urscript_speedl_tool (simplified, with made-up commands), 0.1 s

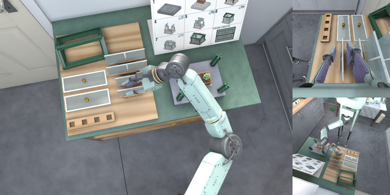R -63 910 241, -72 68 -15, -19 1 98, 29. Base. Camera 1035, 1 98 22, 100 -1 0

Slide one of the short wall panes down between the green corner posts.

speedl(in_tool([-0.051, 0.004, 0.058, 0.00, 0.00, 0.00]), a=5)
rq_move(204)
set_base([0.000, 0.000, 0.00])
